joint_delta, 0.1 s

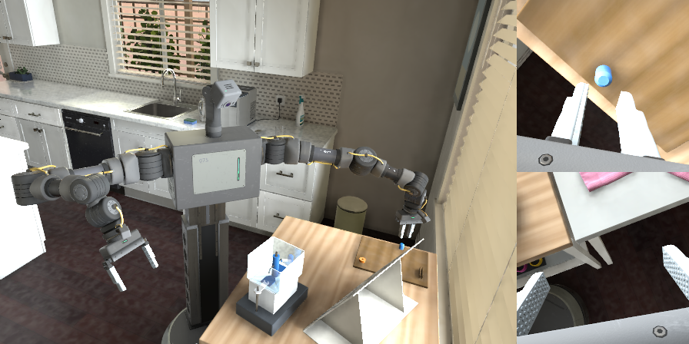R joints 100 76 -85 130 -67 -1 -69, 479 -354 284, 47 33 -82, 58 -82 0, 110. L joints 88 67 -125 31 -68 30 -133, 371 801 88, -1 1 -100, -23 -97 0, 29. Torso joints 814. Base. Camera 1372 -379 1016, -83 36 -42, 38 92 4

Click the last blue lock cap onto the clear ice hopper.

R500500500501499500501500 L473501511500524508511500
